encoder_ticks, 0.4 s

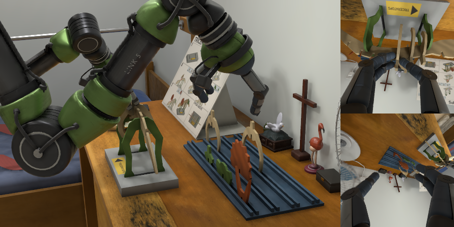R joints 20 16 127 7 -104 -137, 537 -296 327, 23 46 -86, -68 70 20, 79, tips 0 -49 146, 12 47 146, -12 47 146. L joints -26 -12 133 -46 -107 -75, 437 154 206, 48 -8 -88, 4 100 -7, 8, tips 0 13 145, 12 -12 147, -12 -12 147. Torso joints 824. Base. Camera 206 -1092 593, 25 91 -32, 96 -28 -4
2274,2225,3488,2127,866,494,79,0,-49,146,12,47,146,-12,47,146,1754,1915,3560,1520,834,1200,8,0,13,145,12,-12,147,-12,-12,147,824,0,0,2048

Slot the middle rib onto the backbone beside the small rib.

2274,2225,3488,2127,866,494,80,0,-49,146,12,48,146,-12,48,146,1756,1925,3569,1517,822,1184,12,0,15,145,12,-13,147,-12,-13,147,824,0,0,2048
